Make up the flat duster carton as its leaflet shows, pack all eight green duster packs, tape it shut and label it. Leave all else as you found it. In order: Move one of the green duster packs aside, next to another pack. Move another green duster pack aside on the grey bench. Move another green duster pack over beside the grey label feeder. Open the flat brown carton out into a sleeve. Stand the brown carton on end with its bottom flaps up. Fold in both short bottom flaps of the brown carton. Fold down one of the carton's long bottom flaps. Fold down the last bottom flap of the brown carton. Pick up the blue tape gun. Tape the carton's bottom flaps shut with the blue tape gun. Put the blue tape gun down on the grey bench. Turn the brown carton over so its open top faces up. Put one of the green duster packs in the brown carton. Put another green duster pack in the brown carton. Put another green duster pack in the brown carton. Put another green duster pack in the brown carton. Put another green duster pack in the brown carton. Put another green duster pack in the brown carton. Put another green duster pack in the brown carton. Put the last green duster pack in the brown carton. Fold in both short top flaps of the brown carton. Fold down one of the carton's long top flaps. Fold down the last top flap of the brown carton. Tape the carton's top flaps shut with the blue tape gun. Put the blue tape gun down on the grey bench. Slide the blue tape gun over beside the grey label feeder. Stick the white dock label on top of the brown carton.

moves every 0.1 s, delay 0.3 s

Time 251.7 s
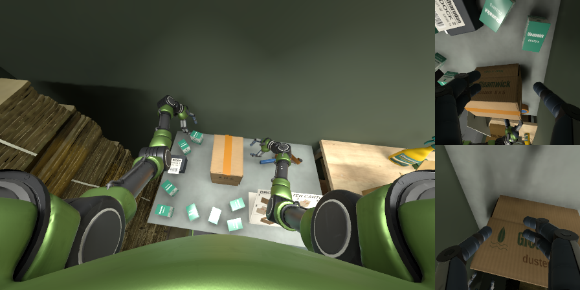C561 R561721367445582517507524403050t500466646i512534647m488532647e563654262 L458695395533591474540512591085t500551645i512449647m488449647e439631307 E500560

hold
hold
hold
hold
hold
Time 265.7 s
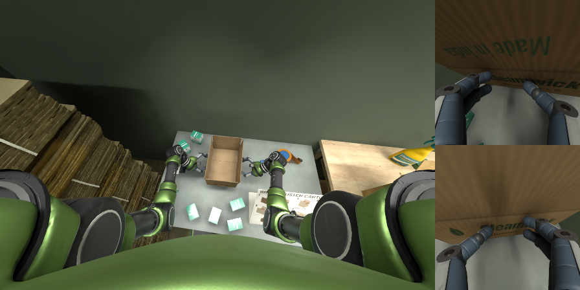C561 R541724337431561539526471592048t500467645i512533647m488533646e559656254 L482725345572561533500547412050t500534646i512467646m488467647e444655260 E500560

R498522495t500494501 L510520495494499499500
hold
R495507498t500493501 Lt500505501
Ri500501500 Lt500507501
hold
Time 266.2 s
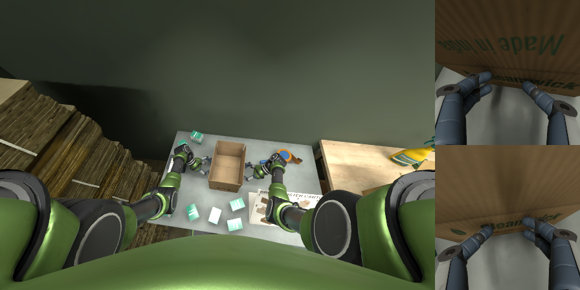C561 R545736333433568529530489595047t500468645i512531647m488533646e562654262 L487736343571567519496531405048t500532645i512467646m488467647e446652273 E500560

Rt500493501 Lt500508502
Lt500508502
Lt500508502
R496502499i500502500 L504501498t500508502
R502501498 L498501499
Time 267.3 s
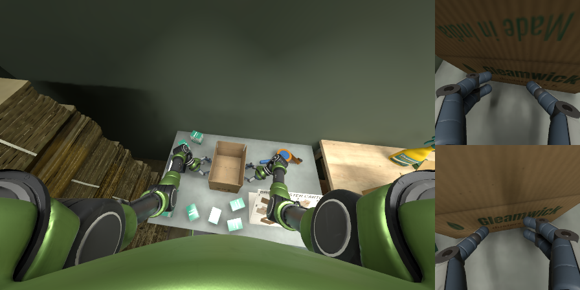C561 R549737332433569528531490595056t500460646i512533646m488533646e563654263 L484737343572567518497529404056t500541647i512467646m488467647e445651275 E500560

R519450523551480500500t500499500 L495451566521470478500
R516447518553477498500 L488445567521469477500
R513446513553476496500 L482441564521468476500
R510446508553475494500 L474438560520468476500
R507448503553474492500 L468436555519468476500
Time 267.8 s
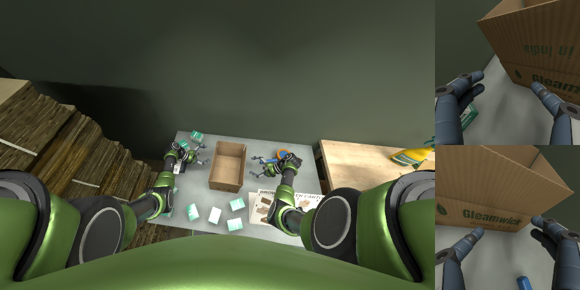C561 R559721339425549545515446583076t500453645i512545646m488545646e563655258 L480722364574545550531544416075t500547646i512454646m488455647e442652273 E500560

R505449500553474490500 L461436549517468475500
R502452497552474488500 L455436544516469475500
R500454496552474487500 L448438538515469474500
R497456495551474486500 L442439533515469474500
R495459495551475484500 L437443527513469473500
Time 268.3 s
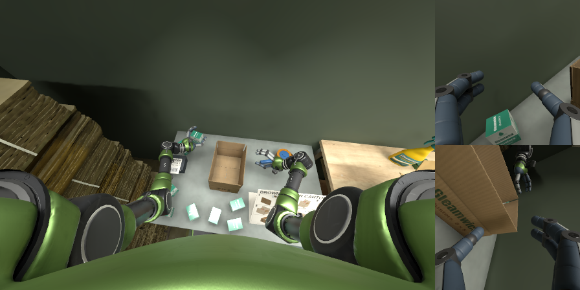C561 R562700342413524542487405527076t500453646i512546646m488545646e561656253 L469697387553506585575544450076t500547646i512454646m488455647e440653270 E500560

R494461496551476483500 L431446521512468472500
R493462498552478482500 L426451515510468470500
R491463500552480481500 L422458509509468468500
R490463503553482481500 L418466502508468466500
R488461506553484480500 L415475497506468463500
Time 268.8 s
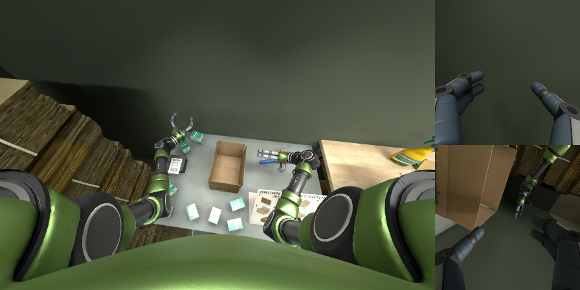C561 R561683340405519525471416454076t500453646i512546646m488545646e559656248 L444673400510478597598517493076t500547646i512454646m488454647e439653268 E500560

R486459510554486481500 L413487491503468459500
R486460511550489483500 L421497488502471460500
R489471508535493489500 L445502489501480470500
R494484504520497494500
R498494501508499498500 L489501496
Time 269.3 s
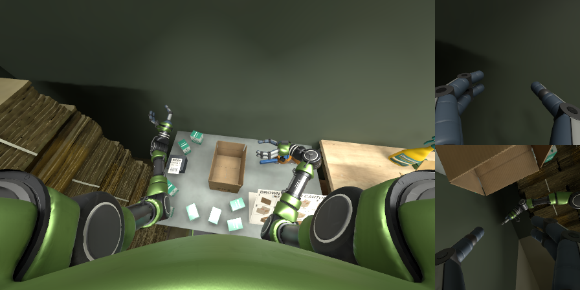C561 R557668343406530519473477406076t500453646i512546646m488545646e556657245 L410662401458479588589469535076t500547646i512454646m488454647e439654266 E500560

L497500498500498498500
hold
hold
R481502495503493503500 L510509486500497493500
R460505490508486505500 L519520472499495485500
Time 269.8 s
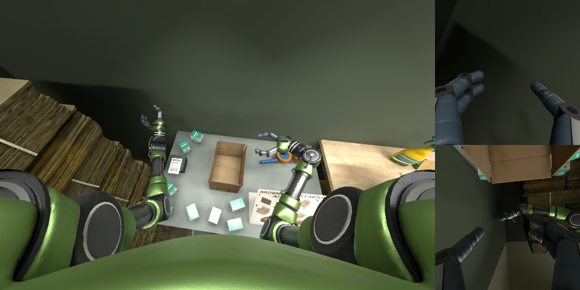C561 R555663345408532522477502403076t500453646i512546646m488545646e555657243 L400663399443489582575452546076t500547646i512454646m488454647e439654265 E500560

R437507484513478509500 L527539460492493476500
R423505479519475512500 L530552455484493472500
R414500477523476516500 L536562456472497475500
R411493477527481520500 L539566458462503481500
R411484483529490524500 L535567455454507487500
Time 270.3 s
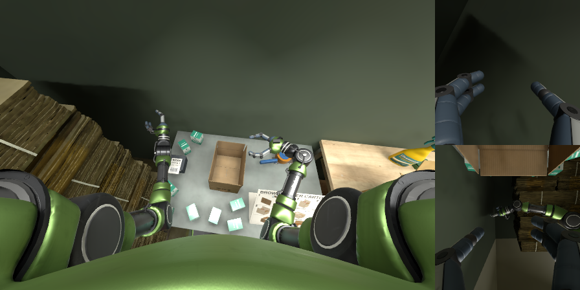C561 R542664342404525510492509401076t500453646i512546646m488545646e554657242 L405671391438502578564443552076t500547646i512454646m488454647e442655258 E500560

R413475490528501528500 L526565448448508491500
R422469502521513529500 L516560440446509493500
R433468512511523527500 L510554433446510494500
R445478520497527522500 L506546429449511493500
R453492523484526516500 L504539427452511491500
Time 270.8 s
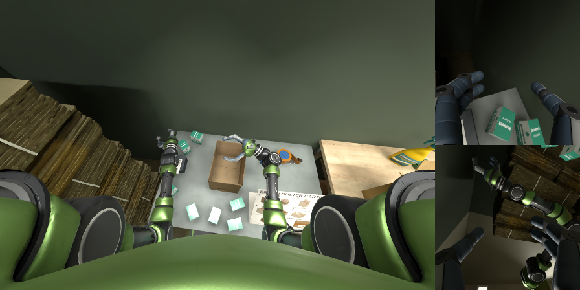C561 R507659335400496496502545411076t500453646i512546646m488546646e554656237 L417698373445555563555466577076t500547646i512454646m488454647e445657241 E500560

R450511514472519507500 L501533424454510488500
R441528498464508497500 L500529420455508484500
R443535485466500492500 L499522429462506484500
R456529479475496491500 L499515445473502486500
R471521480484495492500 L499510462482500489500
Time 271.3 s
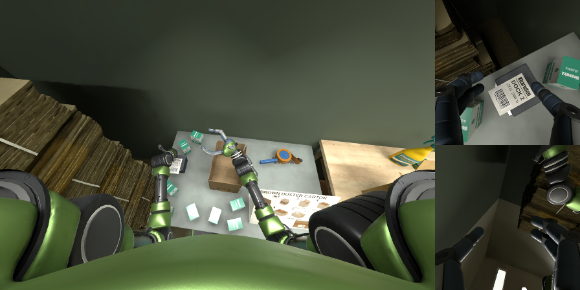C561 R488651343407473526465537414076t500453646i512546646m488546646e559656233 L419715348458587526564508577076t500547646i512454646m488454647e447656236 E500560

R480515483489495494500 L499508472488498491500
R484512485491496495500 L500507477490498493500
R485511486492496495500 L500507478491498493500
R485510486493496495500 L500506478491498493500
R485510485493495495500 L500506478491498493500
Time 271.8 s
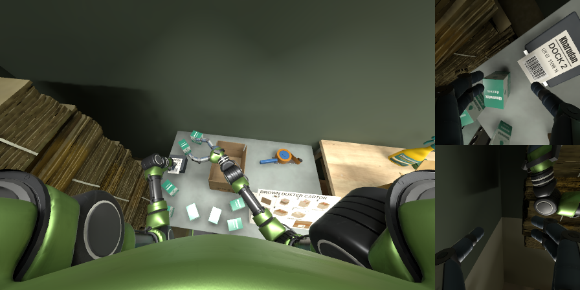C561 R471663338405493530469509405076t500453646i512546646m488546646e563655231 L420722326476597492570523568076t500547646i512454646m488454647e448656237 E500560

R482514480490495493500 L501508476490496492500
R474524466485493489500 L502514469488492488500
R468534452481490482500 L503517467488490486500
R468543439482488475500 L503514474491491488500
R475549433487486467500
